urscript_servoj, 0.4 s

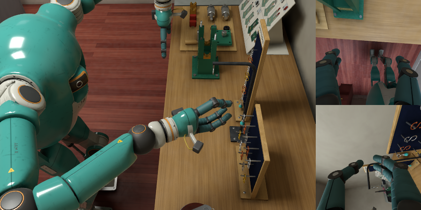R joints 69 93 -48 123 -10 -23 -71, 617 -226 328, 89 46 -3, -7 7 -100, 22, tips 0 -20 145, 12 19 146, -12 19 146. L joints 103 74 -57 117 -76 100 -21, 434 200 228, 0 0 -100, 0 -100 0, 126, tips 0 75 145, 12 -74 147, -12 -74 147. Torso joints 411. Base. Camera 514 -759 940, -9 66 -74, 100 7 -6
servoj([1.1968, 1.6210, -0.8303, 2.1420, -0.1794, -0.3939, -1.2347]) # right
rq_move(211) # right
set_thumb([0.000, -0.020, 0.145]) # right
set_index([0.012, 0.019, 0.146]) # right
set_middle([-0.012, 0.019, 0.146]) # right
servoj([1.8055, 1.2937, -0.9998, 2.0438, -1.3277, 1.7455, -0.3663]) # left
rq_move(0) # left
set_thumb([0.000, 0.075, 0.145]) # left
set_index([0.012, -0.074, 0.147]) # left
set_middle([-0.012, -0.074, 0.147]) # left
set_torso([0.411])
set_base([0.000, 0.000, 0.0000])

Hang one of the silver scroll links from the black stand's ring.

servoj([1.2450, 1.5042, -0.9776, 2.2019, -0.1333, -0.7283, -1.6784]) # right
rq_move(210) # right
set_thumb([0.000, -0.021, 0.146]) # right
set_index([0.012, 0.019, 0.147]) # right
set_middle([-0.012, 0.019, 0.147]) # right
servoj([1.8006, 1.2924, -1.0022, 2.0431, -1.3305, 1.7423, -0.3677]) # left
set_torso([0.412])
